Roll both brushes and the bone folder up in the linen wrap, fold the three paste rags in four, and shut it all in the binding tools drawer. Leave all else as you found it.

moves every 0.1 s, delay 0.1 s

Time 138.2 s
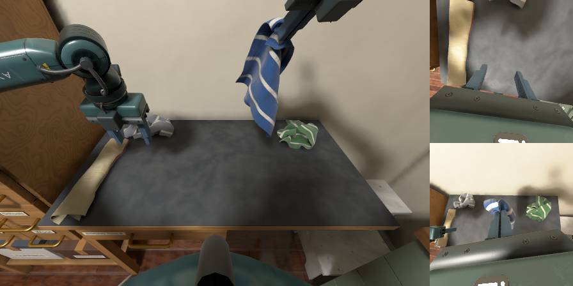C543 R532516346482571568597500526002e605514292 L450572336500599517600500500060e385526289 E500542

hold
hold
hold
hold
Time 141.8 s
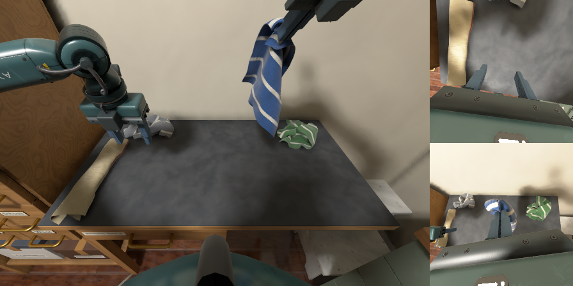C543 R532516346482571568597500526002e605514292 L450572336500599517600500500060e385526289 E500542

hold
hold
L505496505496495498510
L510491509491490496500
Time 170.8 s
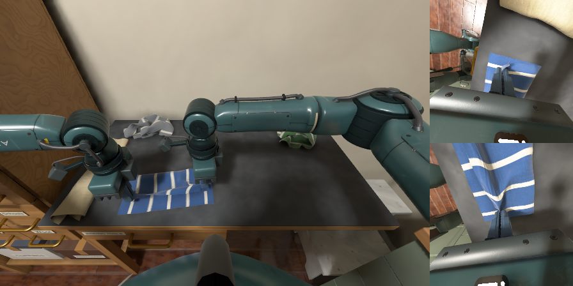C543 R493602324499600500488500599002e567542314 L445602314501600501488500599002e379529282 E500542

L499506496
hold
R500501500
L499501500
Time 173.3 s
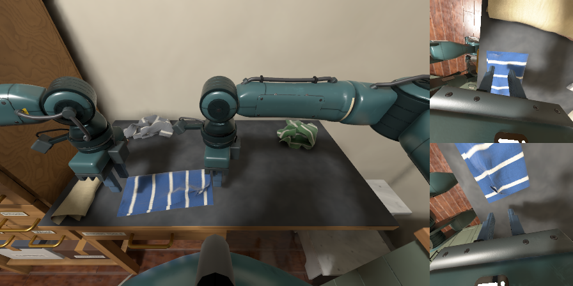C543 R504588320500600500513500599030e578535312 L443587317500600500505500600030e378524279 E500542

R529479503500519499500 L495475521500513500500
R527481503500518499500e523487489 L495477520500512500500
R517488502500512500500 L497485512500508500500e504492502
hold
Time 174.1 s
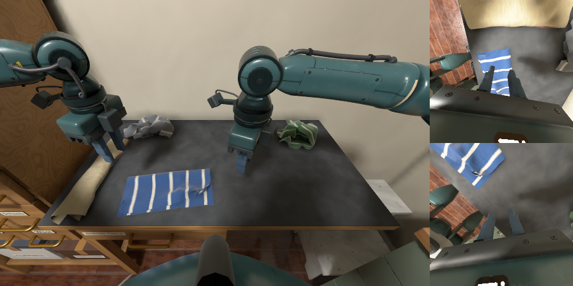C543 R517578322500600500543500590030e590530307 L441575327500600500526500597030e381519281 E500542

R479517504503513503500
R474521505504517504500 L499500500
R474521505504518505500
R474520505504518505500
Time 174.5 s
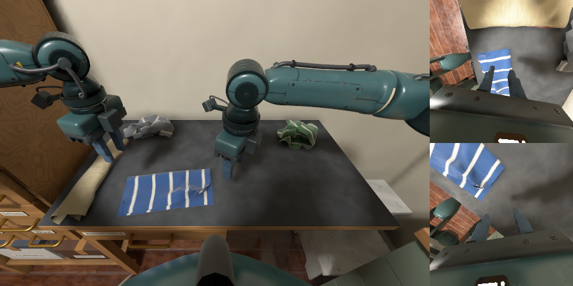C543 R510584323497600504557499582050e585532309 L441575327500600500526500597030e381519281 E500542

R473520506505518505500
R473521506505518505500
R475519505504517505500
R485512503502510503500
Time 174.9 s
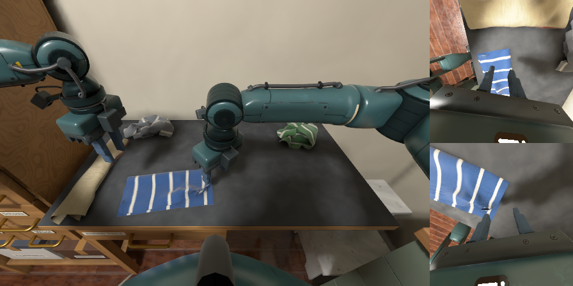C543 R499593326492599512576499565050e577537312 L440575327500600500526500597030e381519281 E500542

hold
R500500500
hold
hold
hold
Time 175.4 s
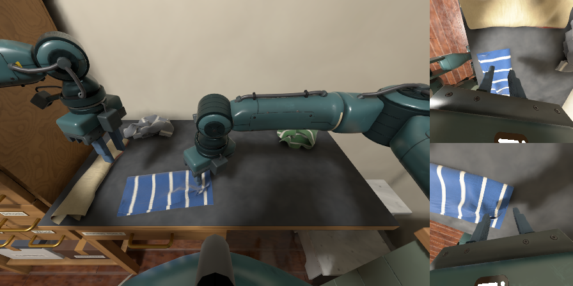C543 R495596326490599514582500558050e574539313 L440575327500600500526500597030e381519281 E500542

R498502497498501499494
R496505494496501497500
R494507493495500496494
R494506493495500497494
R495506493495500497494
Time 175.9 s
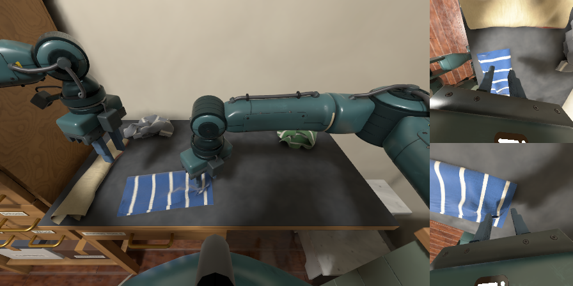C543 R494598325494599510582500557041e571540313 L440575327500600500526500597030e381519281 E500542

R495506493495500497494
R494506493495499496494e486498502
R495506493496500497494e488498502
R497506496498500498494e493502501 Le500503501
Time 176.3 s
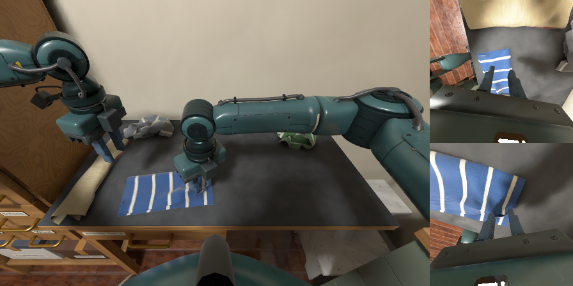C543 R491600322498600502582500557029e566541314 L440575327500600500526500597030e381519281 E500542

R499507498499500499494
R500507500500500500494
R500508500500500500494
R500507500500500500494
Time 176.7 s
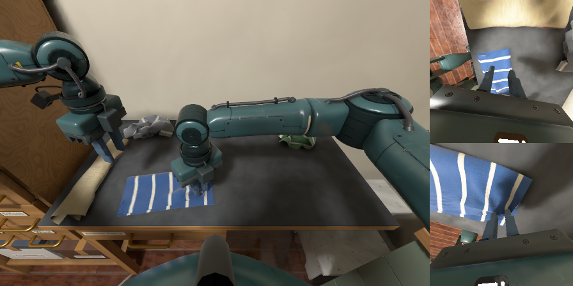C543 R490603321500600500582500557017e564542314 L440575327500600500526500597030e381520281 E500542

R500507500500500500495
R500504500500500500497
R500502500500500500497
hold
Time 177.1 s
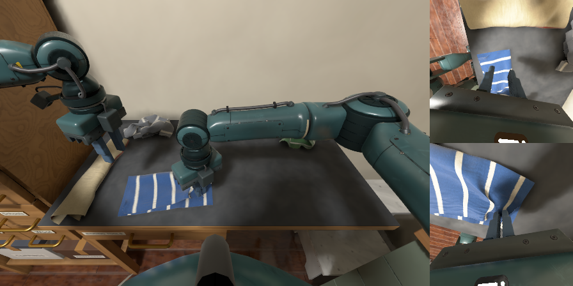C543 R490605321500600500582500557006e564543314 L440575327500600500526500597030e381520281 E500542

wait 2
R502501500
R504500498
R506500497
R506500496
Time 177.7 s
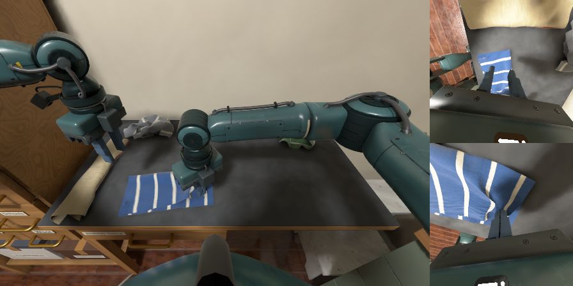C543 R491605320500600500582500557000e565543314 L440575327500600500526500597030e381520281 E500542

R506500496
R506500496
R506500496
R506501496
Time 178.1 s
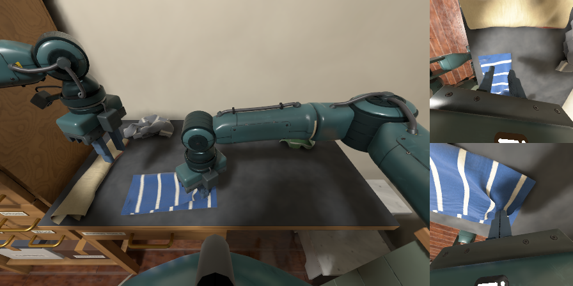C543 R493605318500600500582500557000e567543314 L440574327500600500526500597030e381520281 E500542

R506501496
R505500495
R505500495
R505500496
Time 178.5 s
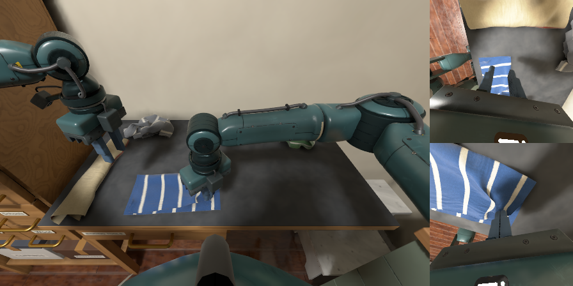C543 R496605317500600500582500557000e569543314 L440574327500600500526500597030e381520281 E500542

hold
hold
hold
R502498499
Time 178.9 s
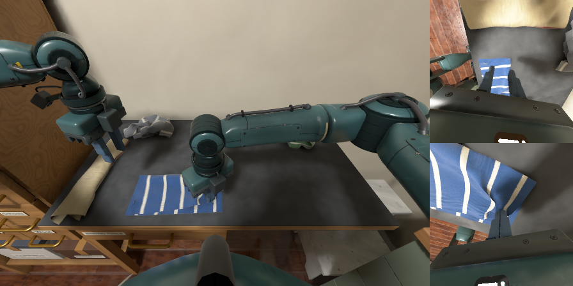C543 R497605316500600500582500557000e571543313 L440574327500600500526500597030e381520281 E500542

R503495498
R503493497
R502492499501501501500
R501490507504505503500
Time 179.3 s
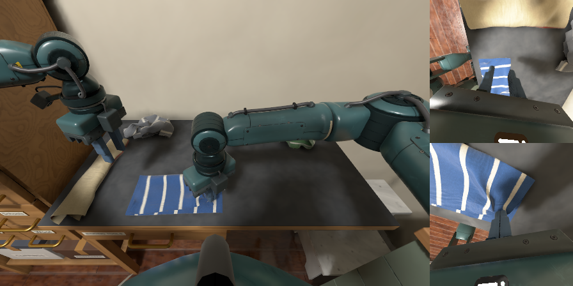C543 R498603315500600500582500557000e572542313 L440574327500600500526500597030e381520281 E500542

R500487515508509505500
R499485519510512506500
R498485519510511505500
R499491512506507503500
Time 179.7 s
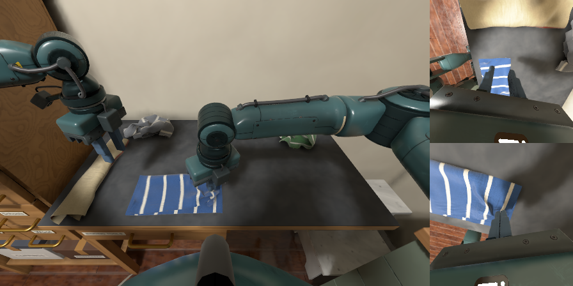C543 R498597321494599512589500546000e575540313 L440574327500600500526500597030e381520281 E500542

hold
hold
R500500500
R500500499 L502502500500500499540
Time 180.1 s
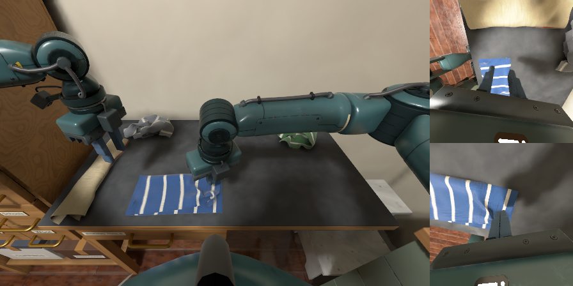C543 R498596323493599516591500542000e576539312 L440574327500600500526500597030e381520281 E500542

R500502496498500499500e498498501 L510510498500497495500
R499504492497500499500e495499501 L519518497499494491500
R499505490496500498500 L523523496498493489500
R499506489495500498500 L524524495498493488500
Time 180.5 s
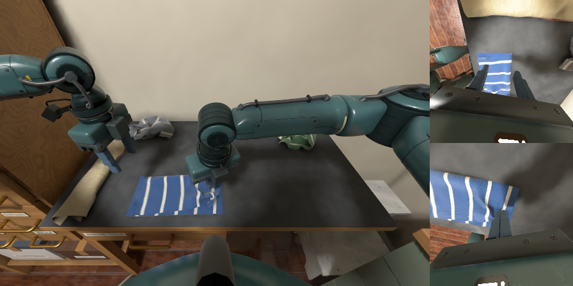C543 R497598321494599513591500542000e575539313 L446581326509600499521499598058e380522282 E500542

R499505490496500498500 L524522496499493488500
R499505489496500498500 L524522496499493488500
R500505489496500498500 L524522496499493487500
R499505490495500498500 L524522496498493487500
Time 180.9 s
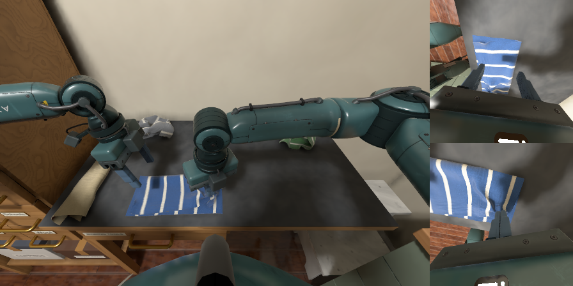C543 R497600316497600507591500542000e573540313 L456590324526597499510499599070e380528283 E500542

R499505490495500498500 L523522497498493488500
R499504491496500498500 L522521497499494489500e500510502
R500505494 L514516498500496493500
R500506497499500499500 L505511499
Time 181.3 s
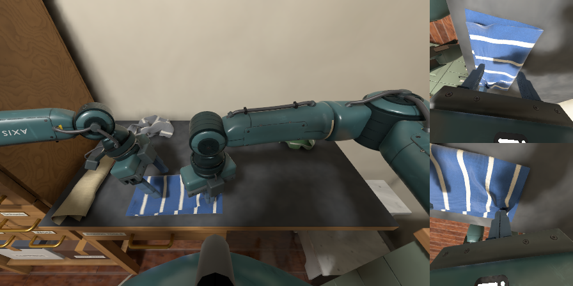C543 R497601312500600501591500542000e571542313 L465599323541591500501500600070e380533284 E500542

R500506500 L501508499
R500506500 L500509499
R500505500 L500508500
R500505500 L500508501
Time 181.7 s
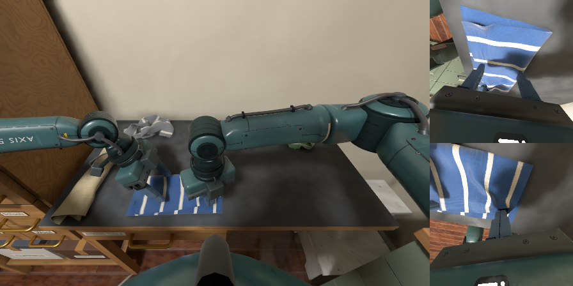C543 R497604312500600500591500542000e571543313 L466602323542591500500500600070e380535285 E500542

R500506501 L500508500
R500506500 L500508500
L499505500
hold
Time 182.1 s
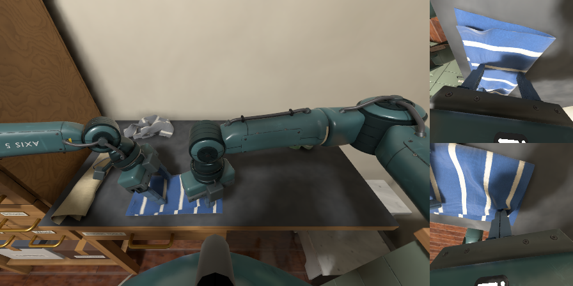C543 R497606312500600500591500542000e571544313 L466605323542591500500500600070e381536285 E500542

R500502500
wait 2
L500503500
L500505500
R502501499
R504502499
R506502499
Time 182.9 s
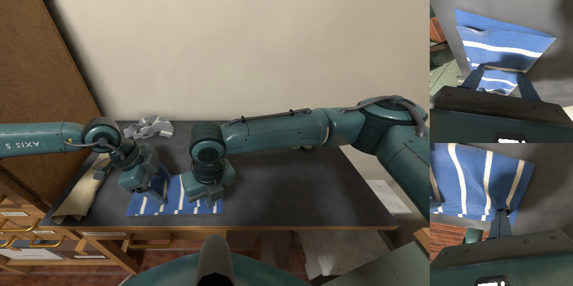C543 R497606312500600501591500542000e571545314 L466605323542591500500500600070e380536285 E500542

R506501498
R506501498
R506502498
R506502499
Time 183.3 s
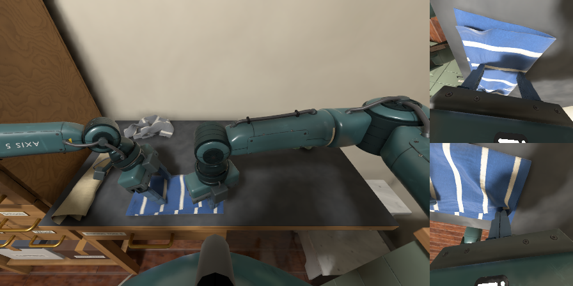C543 R499606311500600501591500542000e573544313 L466605323542591500500500600070e380536285 E500542

R506501498e506498499
R506501498e506498499
R506502497e505498499
R506502498
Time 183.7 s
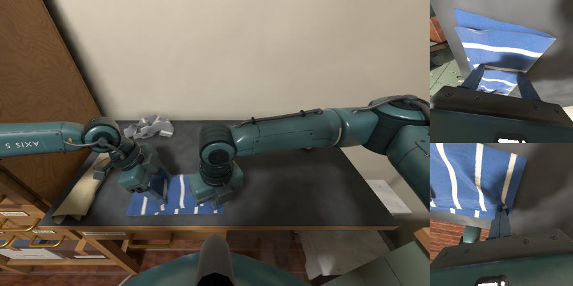C543 R501606311500600501591500542000e575544313 L466605323542591500500500600070e380536285 E500542

R507501498
R507501498
R506501498
R503501499
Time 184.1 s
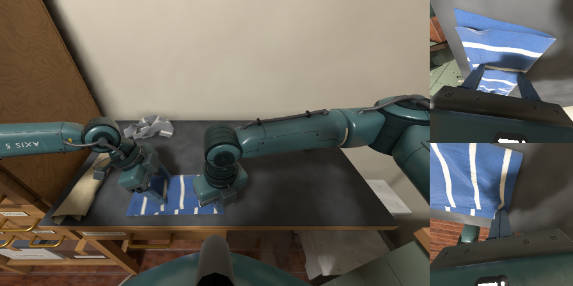C543 R503606309500600500591500542000e577544312 L466605323542591500500500600070e380536285 E500542

hold
hold
R501497500
R502494499
R502492500
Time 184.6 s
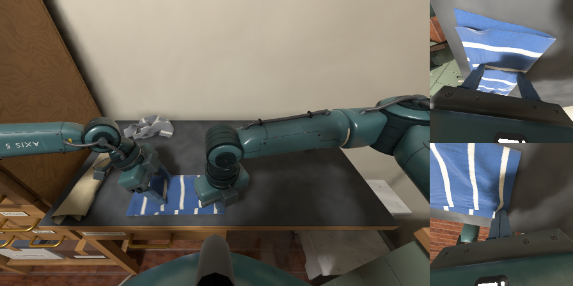C543 R504606309500600500591500542000e578543312 L466605323542591500500500600070e380536285 E500542

R501491502501501501500
R500489512504505502500
R499487522508509503500
R498485528511511504500
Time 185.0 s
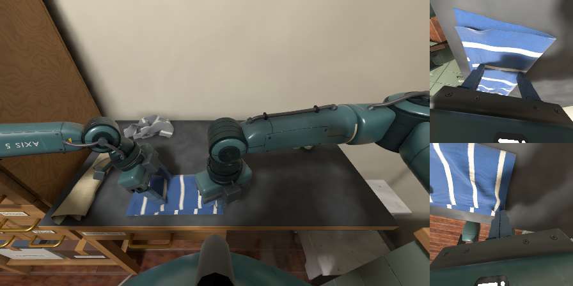C543 R505602310499600503592500540000e579541312 L466605323542591500500500600070e380536285 E500542

R498485526511511504500
R499491517507508503500
hold
hold
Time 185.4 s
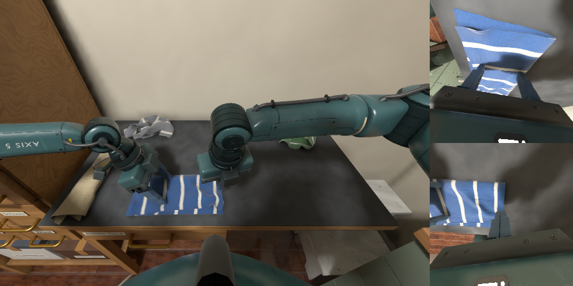C543 R504596320495599517597500526000e581538311 L466605323542591500500500600070e380536285 E500542

hold
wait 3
R499501500
hold
hold
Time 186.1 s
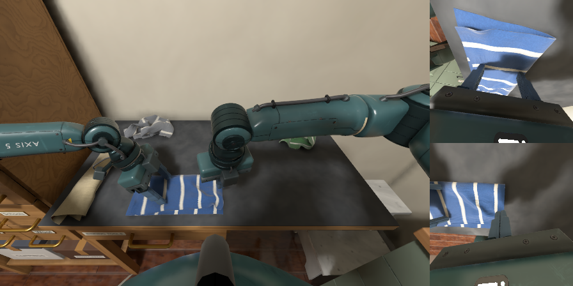C543 R504596320495598517597500525000e581538311 L466605323542591500500500600070e380536285 E500542

hold
R500499495504503500538 L499496500500500500494
R501498490508506501500 L498487500
R501497486509508502500e498492500 L498480500500500500494
R501497487509508503500e497493501 L499479500500499501494e499490497
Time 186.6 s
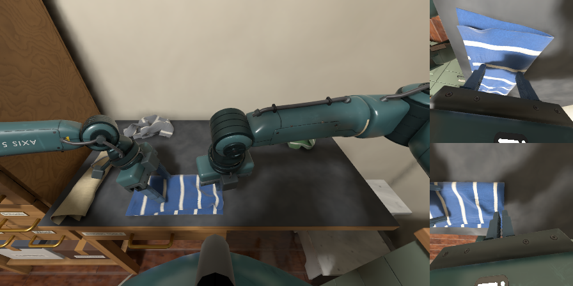C543 R504596318496597522598499522011e581538311 L465603323542591500500500600064e380535284 E500542

R502498491507506502500 L502485503499494503500e503487503
R503499495504504500500 L506491506497488504494
R505501496502503500500 L507496507496485506500
R504499497502502500500 L507496508497484506494
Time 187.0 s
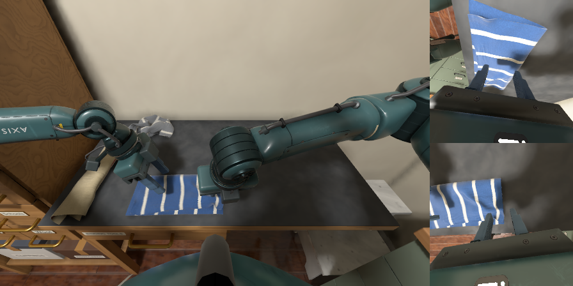C543 R505595314496595532599500512038e580536311 L466596324539592502492502600052e381531285 E500542

R504499497502502500500 L508496507497484506500
R504499497502502500500 L508496506496484506494
R504500497502502500500 L507495507496484506500
R504500498502502500500 L507496507497484506500
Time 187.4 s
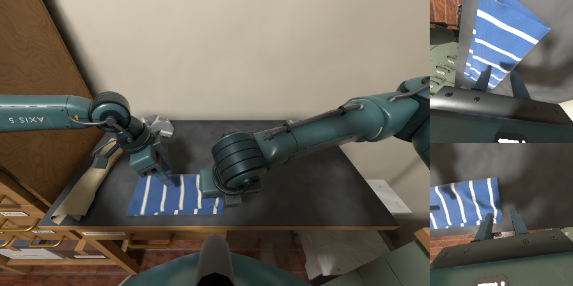C543 R507595313497594535600500509038e580535311 L469595327530595505469505595040e387527291 E500542

R504499497503502500500 L508496506497484506500
R504499497503502500500 L508496506497485506500e520486513
R504500497502502500500 L508495506497485506500e520486512
R504500497502502500500 L507495506497484506497
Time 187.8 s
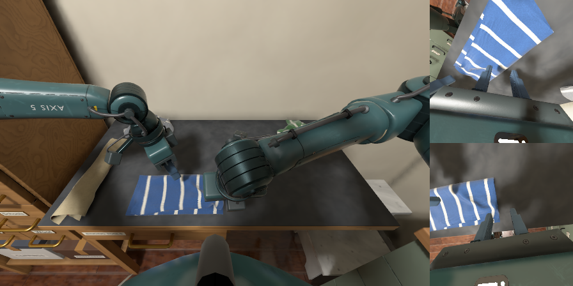C543 R508594312498592539600499506038e580535311 L473593329521598506448506585040e394523297 E500542

R504499497502502501500 L507496506496484506500
R504499497502502501500 L507495506496484506500
R504499498503502500500 L508495505497485507500
R504500498503502500500 L508495505497485507500
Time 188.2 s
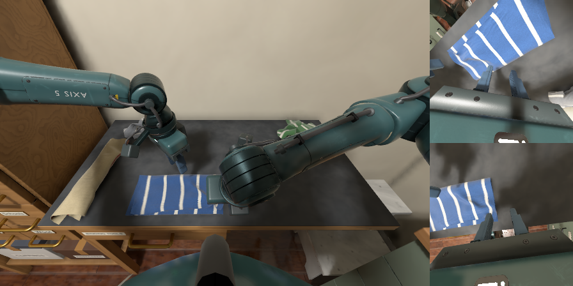C543 R510594310498591542600500504038e581535311 L476591332511599504429505570037e402518301 E500542

R504499497502502500500 L507496505497484506500
R504499497502502500500 L507496506497485505500
L505497503498491503500
hold
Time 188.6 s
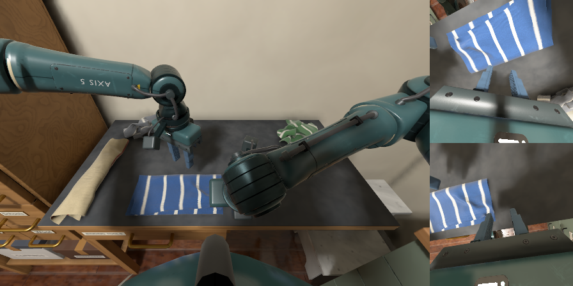C543 R512594309500589545600500500038e581535311 L479589334501600501415501553037e411516305 E500542

hold
L499500500500500500500
hold
B500501500
B500502500
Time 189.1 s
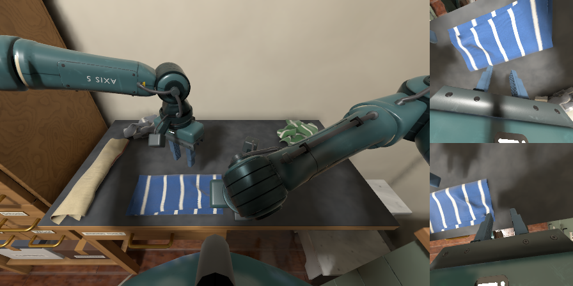C543 R512594309500589545600500500038e581535311 L479588334500600500413500550037e412515305 E500542

B500504500
B500506500
B500507500
L500500500 B500508500
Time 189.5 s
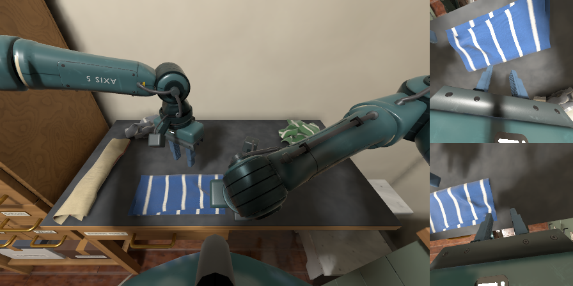C543 R512594309500589545600500500038e581535311 L479588334500600500413500550037e412515305 E500542

B500509500
B500510500
B500511500
B500511500
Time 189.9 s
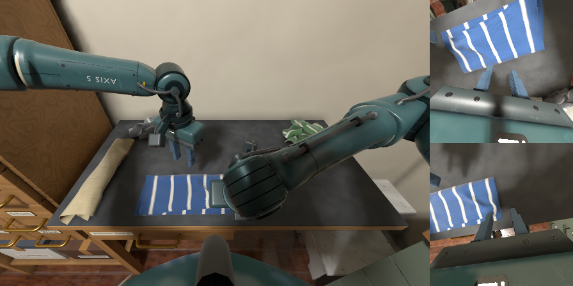C543 R512594309500589545600500500038e581535311 L479588334500600500413500550037e413515305 E500542

B500511500
B500510500
B500509500
B500508500
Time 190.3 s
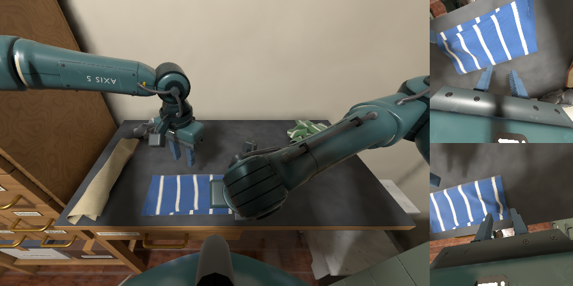C543 R512594309500589545600500500038e581535311 L479588334500600500413500550037e413515305 E500542

B500507500
B500505500
B500504500
hold
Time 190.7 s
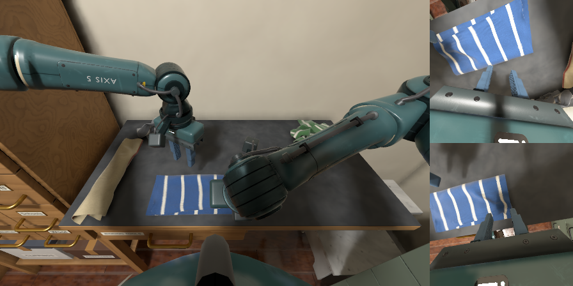C543 R512594309500589545600500500038e581535311 L479588334500600500413500550037e412515305 E500542

hold
hold
B500501500
B500502500
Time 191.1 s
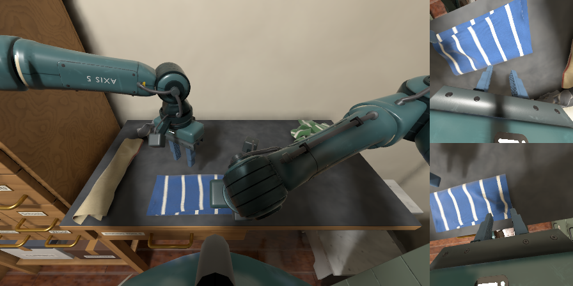C543 R512594309500589545600500500038e581535311 L479588334500600500413500550037e412515305 E500542

B500503500
hold
B500503500
B500503500
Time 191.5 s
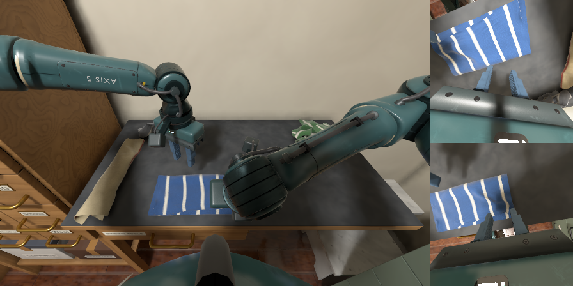C543 R512594309500589545600500500038e581535311 L479588334500600500413500550037e412515305 E500542

B500504500
B500504500
B500505500
B500505500
